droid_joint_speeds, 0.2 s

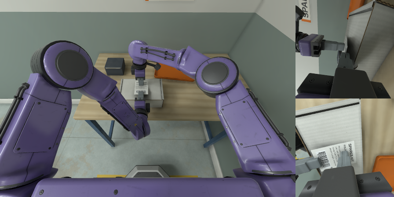R joints 107 -8 54 49 -25 -89 -19, 591 37 98, 1 0 -100, 100 2 1, 0. L joints 121 -10 35 121 -116 -108 102, 510 36 98, 99 1 -17, -17 -1 -99, 0. Torso joints 695. Base. Head 0 54. Camera 123 0 601, 58 0 -81, 0 -100 0

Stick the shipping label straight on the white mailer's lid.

[-0.03, -0.01, -0.03, 0.01, -0.03, 0.06, -0.02, 0.98, 0.00, 0.00, 0.00, 0.00, 0.00, 0.00, 0.00, 0.99, 0.000, 0.000, 0.000, 0.00, 0.00, 0.00]
